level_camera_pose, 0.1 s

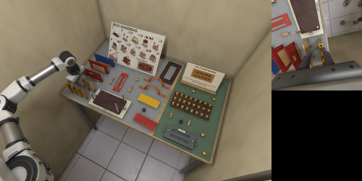R -380 841 608, 1 100 1, -45 1 -89, 38. Base. Camera 1007, -4 84 54, 100 4 0
R405710402501600501455501411038 B500500500

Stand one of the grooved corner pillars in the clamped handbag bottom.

R404715400501600501455501411038
